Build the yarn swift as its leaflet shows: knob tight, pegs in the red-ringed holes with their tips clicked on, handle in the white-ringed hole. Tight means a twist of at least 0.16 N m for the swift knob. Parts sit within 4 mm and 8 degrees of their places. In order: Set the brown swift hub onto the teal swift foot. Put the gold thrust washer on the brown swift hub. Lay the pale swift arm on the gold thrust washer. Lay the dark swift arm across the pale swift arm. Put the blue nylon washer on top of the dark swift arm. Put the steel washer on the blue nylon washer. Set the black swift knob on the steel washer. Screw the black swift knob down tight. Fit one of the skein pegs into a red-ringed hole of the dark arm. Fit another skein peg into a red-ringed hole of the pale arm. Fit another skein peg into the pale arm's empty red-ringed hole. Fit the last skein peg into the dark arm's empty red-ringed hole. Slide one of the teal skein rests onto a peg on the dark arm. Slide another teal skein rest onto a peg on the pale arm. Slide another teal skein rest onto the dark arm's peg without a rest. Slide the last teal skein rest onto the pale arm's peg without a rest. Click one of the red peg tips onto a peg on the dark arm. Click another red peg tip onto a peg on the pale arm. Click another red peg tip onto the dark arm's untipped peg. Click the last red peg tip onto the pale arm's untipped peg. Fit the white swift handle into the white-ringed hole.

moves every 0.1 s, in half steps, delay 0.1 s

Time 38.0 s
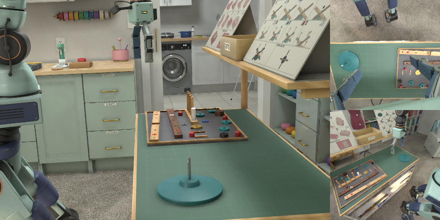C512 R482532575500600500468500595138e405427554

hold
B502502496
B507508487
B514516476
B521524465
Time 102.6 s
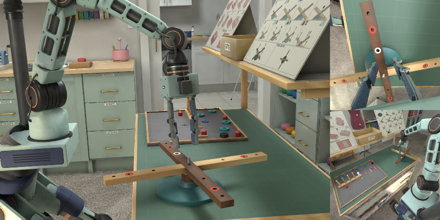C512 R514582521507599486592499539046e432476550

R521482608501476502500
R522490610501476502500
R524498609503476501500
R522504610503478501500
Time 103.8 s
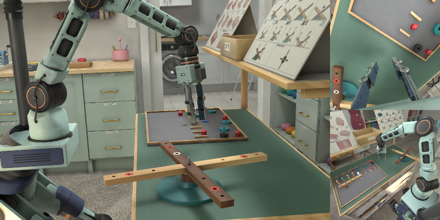C512 R527584590511599491562500578046e444479565

R523518607501482497500e548528527
R525518606502480499500
R523518607502480499500
R523518607501480497500
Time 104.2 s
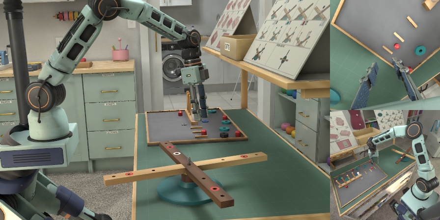C512 R532588613513599492550500587046e455485572

R522518610501480497500
R522518605500482500500
R521518606502482499500
R519520607501480497500e535552556
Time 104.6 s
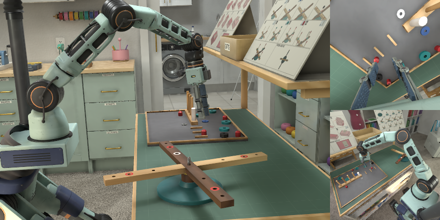C512 R537592637514599494537501593046e464494583

R517522604501480497500
R518528605502480499500
R517532604501480497500
R516534597501480497500
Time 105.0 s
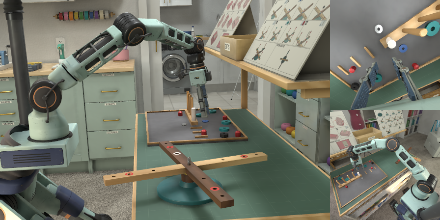C512 R540597660515599496523500597046e471507597

R510530580501484497500
R508524554501488497500
R505510527
R503504510502498499500
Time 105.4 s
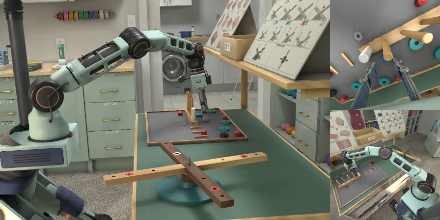C512 R542603676516599498512500599046e473520612

hold
hold
R499488498500500500503
R499478498500500500518
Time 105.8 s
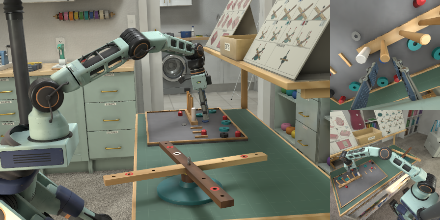C512 R542603676516599498512500599046e473520611

R500472500
R500474500500500500527
R500476500
R500476500500500500510
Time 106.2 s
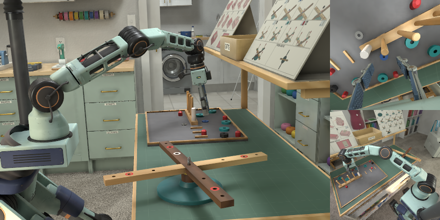C512 R542598676517599498512500599078e473518611

R500476500
R500476500
R500484500
hold
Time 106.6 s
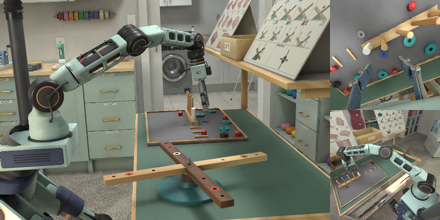C512 R542592676517599499512499599082e472517612

hold
hold
R500510500500500500496
R500520500500500500479
R500526500e510510497
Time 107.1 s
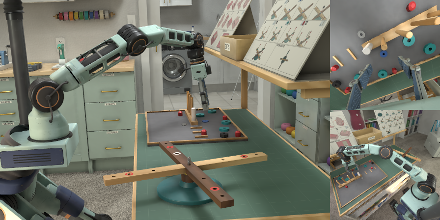C512 R542593676517599499512500599082e472517612

R500526500500500500473
R502526499
R500526500500500500496
R500526500
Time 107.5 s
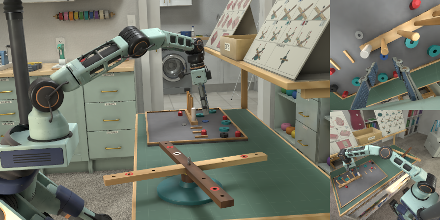C512 R542599676517599498512500599047e473519611

R500522500
R500514500
hold
hold
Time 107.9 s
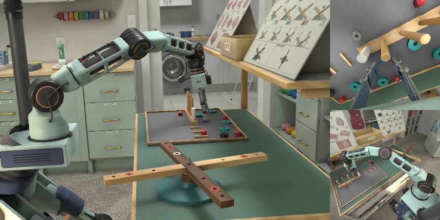C512 R542603676517599498512500599046e474520611

R500490500500500500503
R500478500500500500518
R500472500
R500474500500500500524
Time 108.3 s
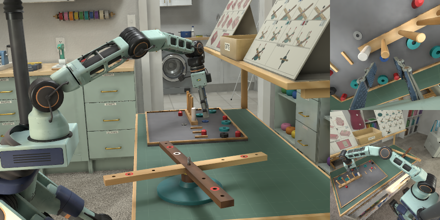C512 R542600676517599498512500599062e473519611

R500474500
R500474500500500500512
R500474500
R500476500
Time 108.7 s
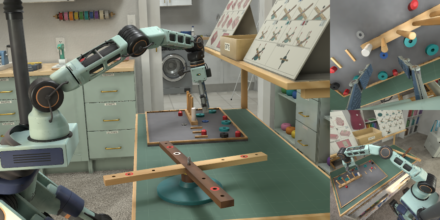C512 R542594676517599498512500599082e472517611

R500484500
hold
hold
R502506499500500500494
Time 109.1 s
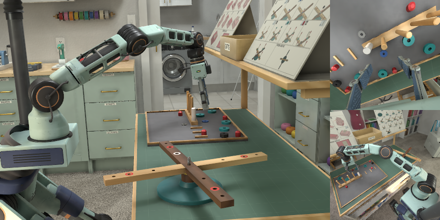C512 R542592676517599498512500599082e472517611

R502512499500500500475
R500520500
R500524500500500500471
R500530500
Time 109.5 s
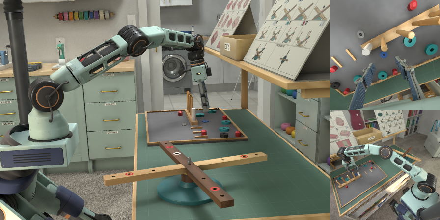C512 R542596676517599498512500599051e472518611

R500532500500500500495
R500532500
R500530500
R500518500
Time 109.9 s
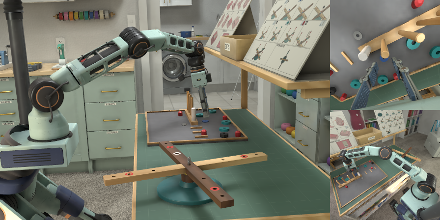C512 R542602676516599498512500599046e473519611

hold
hold
R500488500500500500503
R500478500500500500518
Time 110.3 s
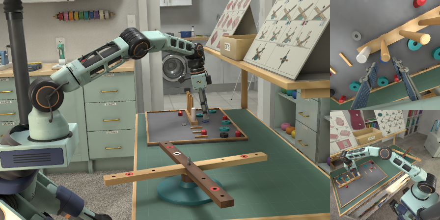C512 R542603676517599498512500599046e473520611

R500472500
R500474500500500500525
R500474500e501498497
R500476500500500500513
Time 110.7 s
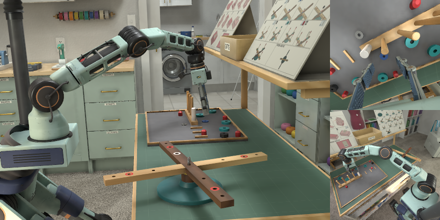C512 R542597676517599498512500599075e472518611

R500476500
R498476501
R498484501
hold
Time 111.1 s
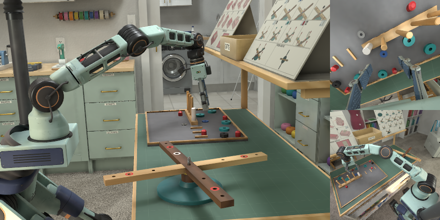C512 R542592676517599498512500599083e472517611

hold
hold
R500506500500500500493
R500512500500500500475
R502520499
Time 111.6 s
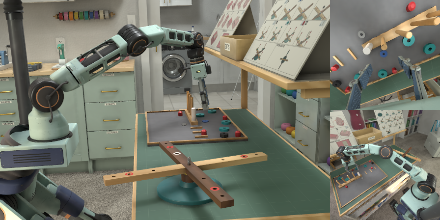C512 R542592676517599498512500599081e472517611

R502524499500500500476
R500530500
R500532500
R500532500
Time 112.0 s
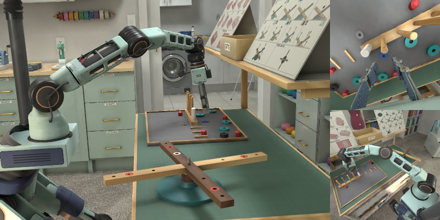C512 R542597676517599498512500599048e473518611

R500530500
hold
R500506500
hold
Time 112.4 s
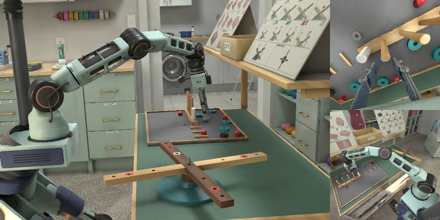C512 R542603676517599498512500599048e474520611

hold
R499508503
R499516503
R499520503
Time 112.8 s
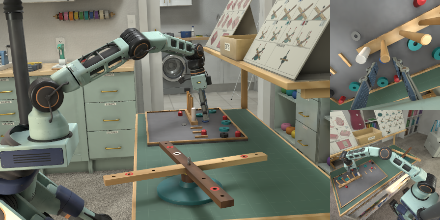C512 R542605676517599498512500599048e474521611

R500514500
R499508498
hold
hold
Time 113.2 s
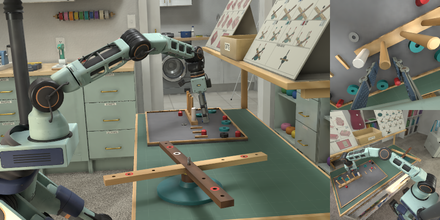C512 R542607676517599498512500599048e474521612

R500502500500500500469
hold
hold
R501502502
hold
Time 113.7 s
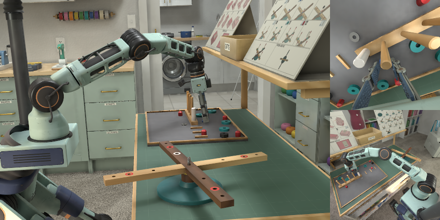C512 R542607676517599498512500599028e474521612

hold
hold
hold
R502482490
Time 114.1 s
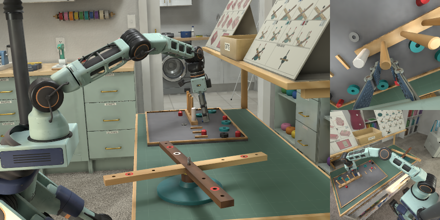C512 R542607676517599498512500599028e474521612

R501464475
R500450442500502500500
R497450414e493436425
R496456394500502500500
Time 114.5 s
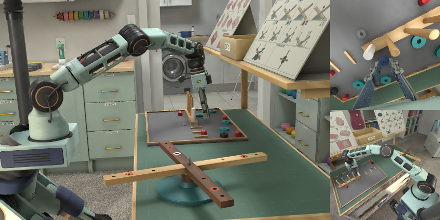C512 R542599667517598498513500599028e473511601

R495466393
R493474394498502501500
R492476387
R488478389500502500500
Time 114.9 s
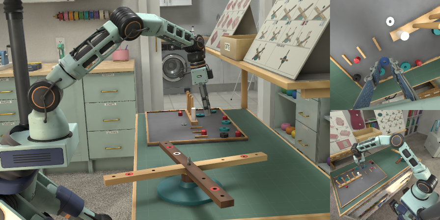C512 R541593647518598498514500599028e469500588

R486480388e465458428
R485482391498502501500e464464433
R482484390
R478482387499502503500
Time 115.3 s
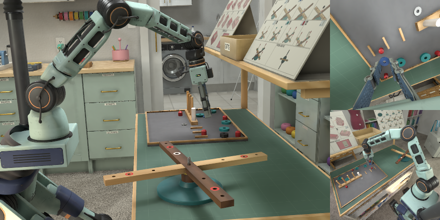C512 R538588620518598498515500599028e458488569

R476486391
R475486389499502503500
R474486392e452476455
R473486390498502501500e451478457
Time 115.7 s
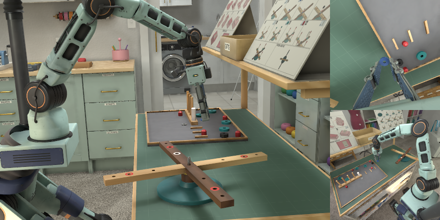C512 R533585596517598498516500599028e447482559

R471486391501504502500
R471486391
R472486388
R473486390
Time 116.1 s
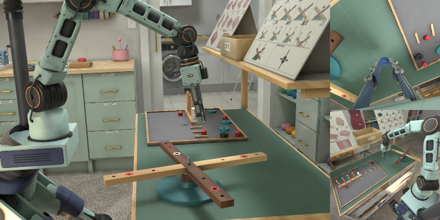C512 R528582572517599498518499598028e437477552

R473484390499502503500
R473484390e468496472
R476486391498502501500e471500470
R477490388498502501500
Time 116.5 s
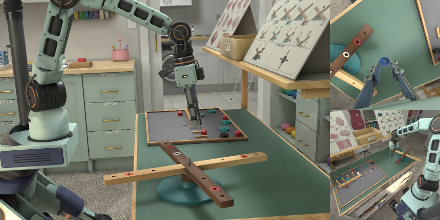C512 R522578548516599498519499598028e429476546

R479494389498502501500
R480500387
R482506390500502500500
R484512389499502498500
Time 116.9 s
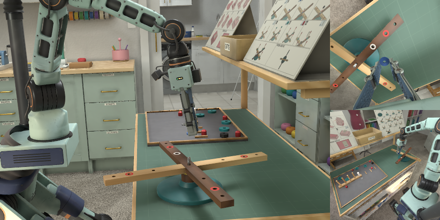C512 R519577527516599498519499598028e426477541

R485518395e493522452
R488520414
R491520439
R496510471497502499500
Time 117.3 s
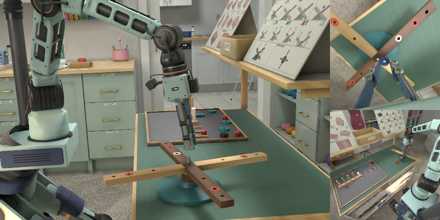C512 R516581505517599498520498598028e425482531

R500502491
hold
hold
R500508500
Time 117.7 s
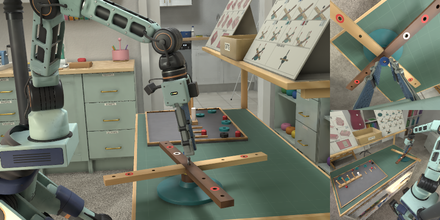C512 R516582501517599497521500598028e426483530

R500516500
R501518502
R501514502
hold
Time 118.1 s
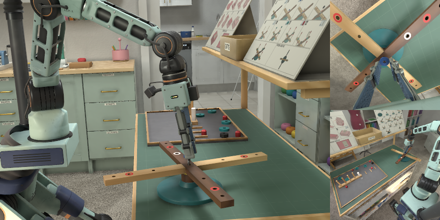C512 R516585501517599497521500598028e426484529

R500502500
hold
hold
R500508500
R499516498
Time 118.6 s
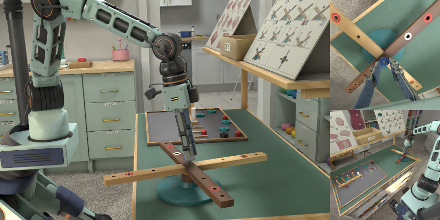C512 R516586501517599497521500598028e426484529

R499522498
R500520500
R501514502
hold
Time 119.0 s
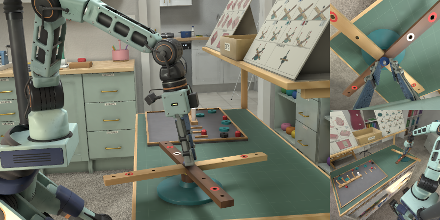C512 R516590501517599497521499598028e427485528

hold
R498500501500500500516
R499496503
R500480504
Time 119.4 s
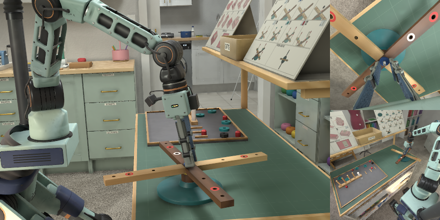C512 R516590501517599497521500598035e427485528

R501458511500498500500
R498438532501496502500
R495434556502496504500
R496448581502494504500e484472544
